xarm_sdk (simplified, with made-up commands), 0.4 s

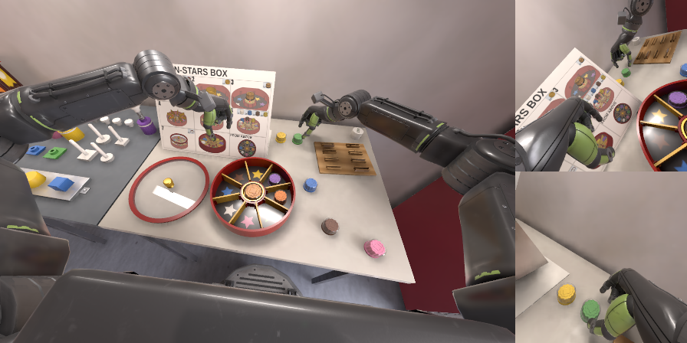R 654 -109 57, -5 37 -93, 99 16 1, 33, tips 15 14 124, 15 80 125, 6 44 74, -10 41 66, -21 39 60. L 494 164 160, 1 -1 -100, -87 49 -1, 33, tips 15 -14 124, 15 -80 125, 6 -43 74, -10 -41 66, -22 -39 60. Base. Camera 97 9 505, 59 7 -80, 11 -99 0
right.set_servo_cartesian([653.7, -109.0, 57.3, 179.6, -22.0, 99.4])
right.set_gripper_position(294)
right.move_thumb(14.9, 13.6, 124.2)
right.move_index(14.8, 79.7, 125.2)
right.move_middle(6.5, 43.9, 74.2)
right.move_ring(-10.1, 40.6, 66.2)
right.move_little(-21.0, 39.1, 59.7)
left.set_servo_cartesian([493.8, 164.3, 160.4, -179.4, -0.4, -119.2])
left.set_gripper_position(292)
left.move_thumb(14.8, -13.5, 124.4)
left.move_index(14.7, -79.7, 125.3)
left.move_middle(6.3, -43.4, 73.8)
left.move_ring(-9.6, -40.6, 65.9)
left.move_little(-21.5, -39.2, 59.5)
base.move(0.0, 0.0, 0.0)

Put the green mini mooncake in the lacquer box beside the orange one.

right.set_servo_cartesian([651.0, -107.9, 34.5, 179.2, -21.9, 100.1])
right.set_gripper_position(225)
right.move_thumb(14.9, 19.6, 124.2)
right.move_index(14.8, 74.7, 125.2)
right.move_middle(6.5, 44.0, 73.5)
right.move_little(-21.5, 39.3, 59.1)
left.set_servo_cartesian([493.8, 164.5, 160.4, -179.4, -0.4, -119.2])
left.move_thumb(14.9, -13.2, 124.4)
left.move_index(14.8, -79.4, 125.3)
left.move_middle(6.3, -43.4, 73.4)
left.move_ring(-10.4, -40.6, 65.1)
left.move_little(-21.4, -39.2, 59.5)
base.move(-0.1, -0.1, 0.0)
